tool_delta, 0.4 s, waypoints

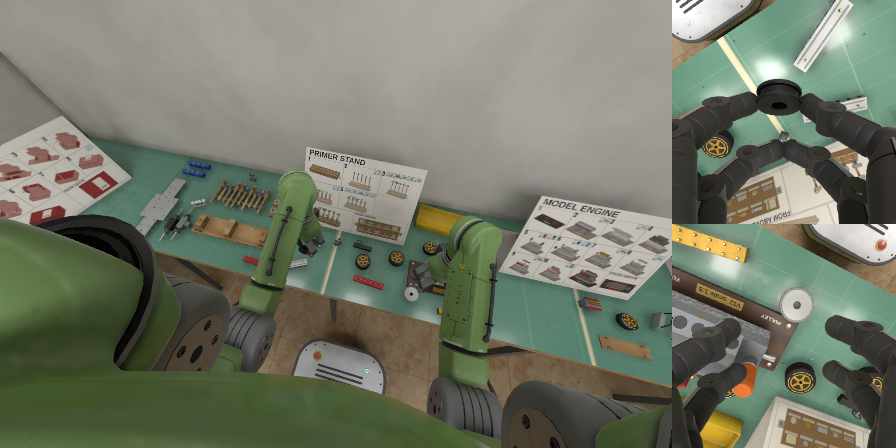R 279 685 226, 1 100 -1, -98 0 -20, 57, tips 18 -37 147, 18 36 147, -18 37 146, -18 -37 146. L -86 664 337, -1 100 0, -70 -1 71, 26, tips 18 17 147, 18 -25 146, -18 -6 143, -18 6 144. Base. Camera 855, 0 85 52, 100 0 0

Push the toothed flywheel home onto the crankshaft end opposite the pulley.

R504501506501500429499t500500500m500499501r500501500 L500500500499500500484t500491496i500514496m500506498r500494497 B500500500
